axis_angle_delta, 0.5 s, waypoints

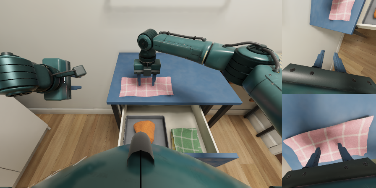R 533 -27 202, 0 0 -100, -1 -100 0, 56. L 425 231 307, 71 -2 -70, -70 0 -71, 30. Base. Head 0 48. Camera 108 0 593, 67 0 -74, 0 -100 0

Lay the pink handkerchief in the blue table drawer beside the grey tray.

right position: 0.1 0.0 -1.3; rotation: 0.79 -0.43 0.43 0.1
base: 0.0 0.0 0.0
head: 0.0 -0.1
